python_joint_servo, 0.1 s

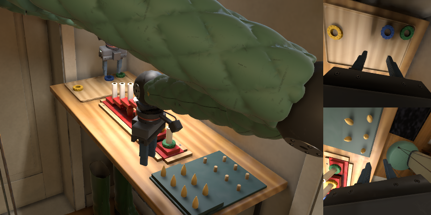R joints 45 66 -88 129 -130 72 -34, 453 -292 106, -1 0 -100, -97 -23 1, 35. L joints 58 36 -81 76 60 -77 114, 865 271 77, 4 13 -99, 95 -32 0, 56. Torso joints 924. Base. Camera -169 -800 684, 71 53 -47, 62 -78 5
right.servo_j([0.782, 1.143, -1.536, 2.245, -2.275, 1.263, -0.590])
right.gripper.move(0.035)
left.servo_j([1.019, 0.629, -1.412, 1.322, 1.044, -1.348, 1.990])
left.gripper.move(0.056)
torso.move(0.924)
base.move(0.000, 0.000, 0.000)

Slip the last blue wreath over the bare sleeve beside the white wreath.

left.servo_j([1.023, 0.616, -1.415, 1.210, 1.042, -1.301, 1.918])
